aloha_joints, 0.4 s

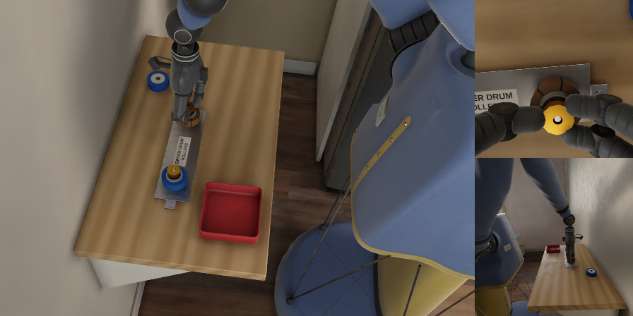R joints 135 24 -123 124 -58 27 -77, 607 -62 53, 0 -1 -100, -12 -99 1, 15, tips 0 -19 158, 15 19 159, -15 18 159. Torso joints 508. Base. Camera 436 722 968, 3 -59 -81, -99 -13 6
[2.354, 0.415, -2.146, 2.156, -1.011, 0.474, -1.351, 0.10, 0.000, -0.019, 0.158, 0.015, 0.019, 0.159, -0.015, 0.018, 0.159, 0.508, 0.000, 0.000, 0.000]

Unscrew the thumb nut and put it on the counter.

[2.396, 0.400, -2.201, 2.165, -0.947, 0.484, -2.138, 0.00, 0.000, 0.001, 0.144, 0.015, 0.002, 0.150, -0.015, 0.003, 0.150, 0.507, 0.000, 0.000, 0.000]
